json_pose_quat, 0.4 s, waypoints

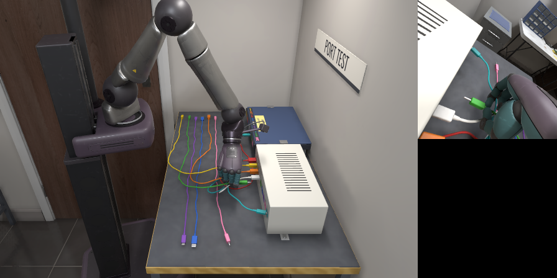R 382 -286 54, 3 -2 -100, -39 -92 0, 0, tips 17 38 106, 19 52 108, 7 45 62, -10 43 56, -22 41 51. Base. Camera 104 -1018 710, 21 82 -52, 97 -26 -1
{"arm": {"position": [0.382, -0.286, 0.054], "rotation": [0.005, 0.980, -0.197, 0.017], "gripper": 0.000, "thumb": [0.017, 0.038, 0.106], "index": [0.019, 0.052, 0.108], "middle": [0.007, 0.045, 0.062], "ring": [-0.010, 0.043, 0.056], "little": [-0.022, 0.041, 0.051]}, "base": [0.000, 0.000, 0.000]}

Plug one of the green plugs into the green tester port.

{"arm": {"position": [0.394, -0.290, 0.050], "rotation": [0.005, 0.981, -0.194, 0.019], "thumb": [0.019, 0.048, 0.100], "index": [0.022, 0.041, 0.101], "middle": [0.007, 0.045, 0.063], "little": [-0.021, 0.041, 0.052]}}
